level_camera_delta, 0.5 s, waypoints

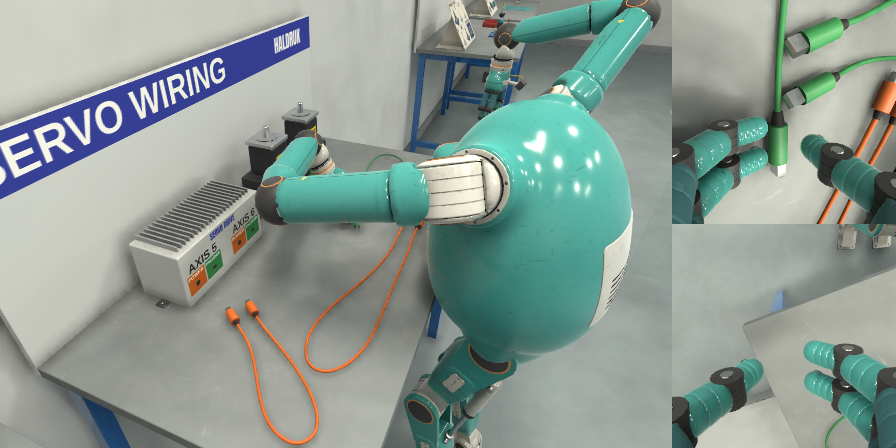R 473 503 1307, -1 100 0, -66 -1 -75, 27, tips 0 -22 145, 12 21 147, -12 21 147. L 47 664 1011, 51 86 -6, 86 -51 -4, 22, tips 0 20 146, 12 -19 147, -12 -19 147. Base. Camera 699, 0 57 82, 100 0 0

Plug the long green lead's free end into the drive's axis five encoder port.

R500500500500500500499t500500500i500500500m500500500 L500509500500500500482t500488497i500511498m500510498 B500500500
